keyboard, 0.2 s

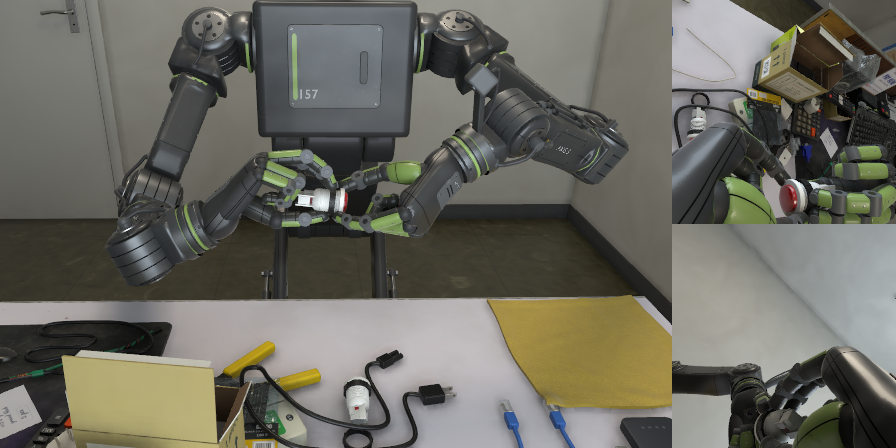R -14 265 649, 97 22 3, 21 -96 20, 24, tips 16 27 124, 24 65 125, 7 66 125, -10 40 59, -21 41 54. L 15 269 647, -94 20 28, 12 -57 81, 14, tips 17 -27 125, 16 -68 125, 7 -45 63, -10 -43 56, -22 -42 51. Camera 499, 0 42 91, 100 -1 0

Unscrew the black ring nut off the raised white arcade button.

R> i1 x1 thumb 1 -10 2 index 1 5 1 middle 0 6 2 ring 0 0 3 little 0 0 1 L> k1 x14
